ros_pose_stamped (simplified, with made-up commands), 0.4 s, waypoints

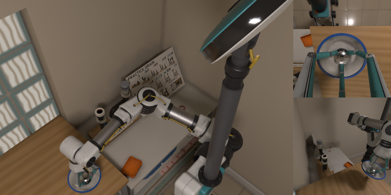R 447 290 252, 0 -1 -100, 50 87 -1, 32, tips 0 -22 198, 18 11 198, -21 12 199. Base. Camera -142 495 1522, 44 -46 -77, -72 -69 0
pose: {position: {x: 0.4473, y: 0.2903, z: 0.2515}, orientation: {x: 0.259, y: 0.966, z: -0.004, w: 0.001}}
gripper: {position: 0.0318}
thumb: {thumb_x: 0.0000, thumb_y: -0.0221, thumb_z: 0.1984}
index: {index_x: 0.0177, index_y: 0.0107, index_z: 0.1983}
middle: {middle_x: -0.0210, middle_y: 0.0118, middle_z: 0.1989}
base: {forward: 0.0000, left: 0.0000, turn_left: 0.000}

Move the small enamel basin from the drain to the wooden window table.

pose: {position: {x: 0.4461, y: 0.2904, z: 0.2361}, orientation: {x: 0.258, y: 0.966, z: -0.002, w: 0.000}}
gripper: {position: 0.0170}
thumb: {thumb_x: -0.0005, thumb_y: -0.0053, thumb_z: 0.1934}
index: {index_x: -0.0050, index_y: -0.0006, index_z: 0.1893}
middle: {middle_x: 0.0054, middle_y: -0.0043, middle_z: 0.1884}
